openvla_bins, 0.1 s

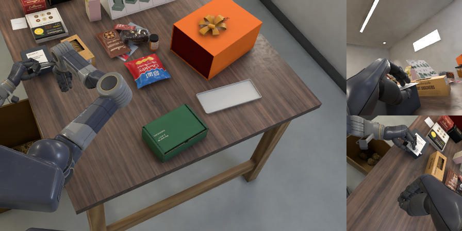R -441 -108 1624, 8 80 59, -48 -49 73, 0, tips 15 44 123, 22 51 126, 4 49 125, -12 51 122, -28 89 109. L -606 -212 1803, 63 -24 74, -10 91 39, 11, tips 15 -33 124, 24 -59 126, 7 -60 125, -10 -40 66, -21 -39 60. Base. Camera 1496, 10 -56 -82

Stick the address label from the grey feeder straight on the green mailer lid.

128 128 128 128 128 128 0 128 130 126 128 127 127 128 128 128 128 128 128 128 127 129 128 128 128 128 128 128 7 128 127 128 128 130 128 128 129 128 128 128 128 128 128 128 128 128 128
